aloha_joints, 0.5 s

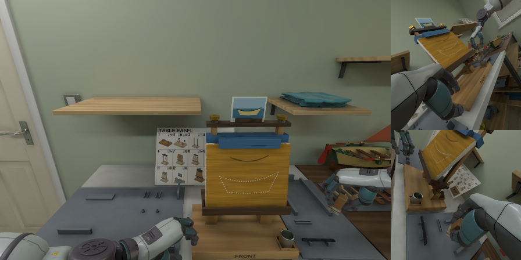R joints 116 83 -90 102 107 -41 -37, 719 -477 959, 22 1 -98, 70 69 17, 18, tips 22 40 153, 33 78 154, 9 78 154. L joints 104 60 -100 133 -1 -31 77, 613 34 892, 38 -37 -85, -60 60 -53, 38, tips 22 -29 154, 34 -87 155, 9 -87 155. Torso joints 398. Base. Head 0 20. Camera 242 0 1390, 94 0 -34, 0 -100 0
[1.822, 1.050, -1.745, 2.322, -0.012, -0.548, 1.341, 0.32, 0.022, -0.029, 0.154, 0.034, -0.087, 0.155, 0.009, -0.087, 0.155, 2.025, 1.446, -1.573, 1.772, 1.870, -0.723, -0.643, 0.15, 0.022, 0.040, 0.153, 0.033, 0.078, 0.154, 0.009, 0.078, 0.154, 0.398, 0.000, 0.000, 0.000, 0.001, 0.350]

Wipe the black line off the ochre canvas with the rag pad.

[1.822, 1.050, -1.745, 2.322, -0.011, -0.549, 1.340, 0.32, 0.022, -0.029, 0.154, 0.034, -0.086, 0.155, 0.009, -0.088, 0.155, 2.025, 1.569, -1.497, 2.090, 1.630, -0.525, -0.360, 0.02, 0.025, 0.071, 0.140, 0.031, 0.061, 0.148, 0.008, 0.061, 0.147, 0.398, 0.000, 0.000, 0.000, -0.002, 0.351]
